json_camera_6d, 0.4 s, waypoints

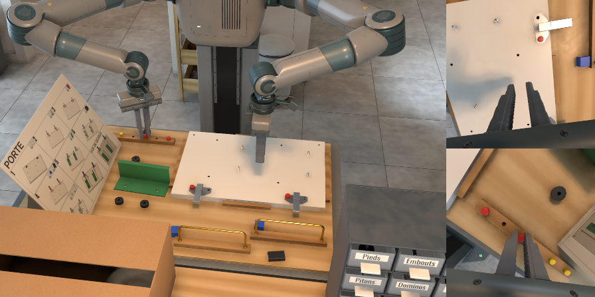R -259 -49 1755, 1 76 64, -93 25 -28, 12. L 107 19 1532, 1 76 65, -13 64 -76, 21. Base. Camera 1935, -1 -76 -65
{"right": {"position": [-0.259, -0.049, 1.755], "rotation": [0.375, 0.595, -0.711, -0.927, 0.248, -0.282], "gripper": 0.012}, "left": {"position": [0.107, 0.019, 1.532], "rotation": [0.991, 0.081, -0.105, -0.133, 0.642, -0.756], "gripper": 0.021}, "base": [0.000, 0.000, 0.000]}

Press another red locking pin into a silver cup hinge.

{"right": {"position": [-0.217, -0.053, 1.684], "rotation": [0.590, 0.515, -0.622, -0.807, 0.388, -0.445], "gripper": 0.000}, "left": {"position": [0.126, -0.071, 1.637], "rotation": [0.991, 0.081, -0.105, -0.133, 0.641, -0.756], "gripper": 0.021}, "base": [0.000, 0.000, 0.000]}
